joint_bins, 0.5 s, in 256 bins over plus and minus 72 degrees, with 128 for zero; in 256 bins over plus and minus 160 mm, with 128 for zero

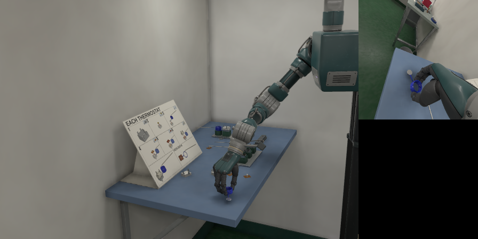R joints 42 -5 -81 72 22 -53 32, 441 283 27, 0 1 -100, 64 77 1, 29, tips 15 25 124, 24 69 126, 6 68 126, -10 40 64, -21 39 57. Torso joints 784. Base. Camera 365 1502 642, 19 -94 -27, -98 -19 -5

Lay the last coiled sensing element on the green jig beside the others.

142 162 125 159 175 135 80 37 129 129 128 127 127 127 128 127 128 128 129 125 128 129 127 129 128 128 128
